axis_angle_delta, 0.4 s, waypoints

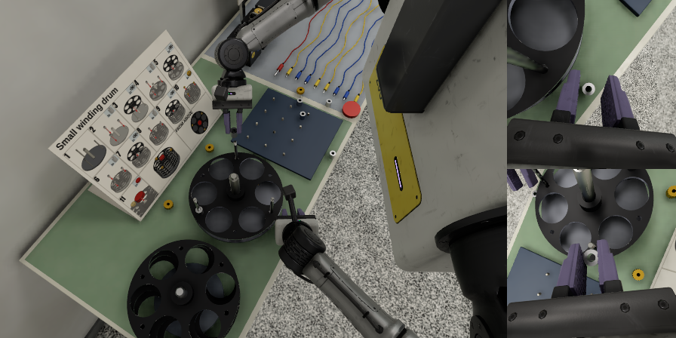R 305 -257 180, -2 70 -72, 100 3 0, 17. L 155 -63 66, 2 -67 -75, -100 -3 0, 28. Base. Camera 243 225 880, 1 -46 -89, -100 -1 -1

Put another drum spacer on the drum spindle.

right position: -0.2 1.4 -0.2; gripper: 0.1
left position: 0.0 0.1 -0.1; rotation: 0.02 -0.64 -0.77 0.1
base: 0.0 0.0 0.0
